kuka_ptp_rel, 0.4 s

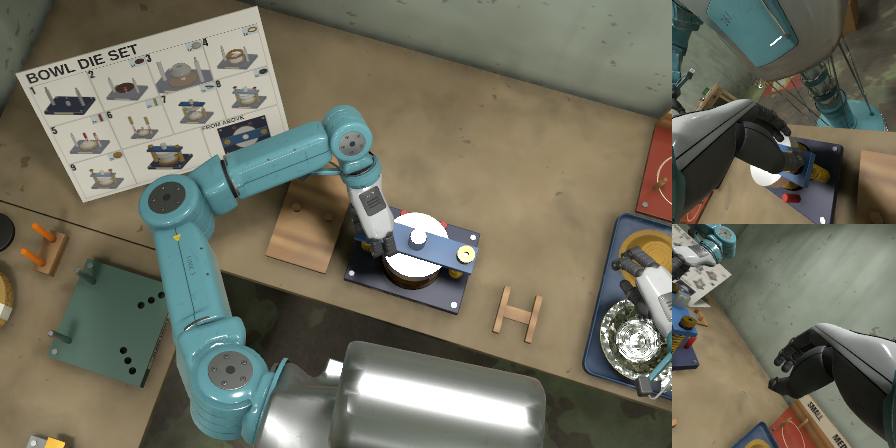R joints 46 95 -64 137 11 -9 69, 408 -257 251, 41 31 -86, 71 48 51, 19, tips 15 30 125, 23 64 125, 6 64 125. L joints 67 41 -69 97 107 -88 -80, 379 146 161, -3 -1 -100, 67 74 -2, 30, tips 25 -32 121, 24 -76 125, 7 -77 125. Torso joints 352. Base. Camera 18 75 1489, 26 9 -96, 30 -95 -1

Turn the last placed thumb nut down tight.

R: PTP_REL {A1 1.62, A2 0.69, A3 -1.92, A4 0.52, A5 -2.90, A6 0.27, A7 2.77}
R: GRIP(19.4)
L: PTP_REL {A1 -0.13, A2 0.32, A3 0.14, A4 1.00, A5 -0.15, A6 0.19, A7 0.60}
L: GRIP(57.0)
L: SET_thumb({thumb_x 7.7, thumb_y -17.7, thumb_z 3.5})
L: SET_index({index_x 0.0, index_y -1.0, index_z 0.1})
SET_base({forward 0.9, left 0.1, turn_left -0.04})
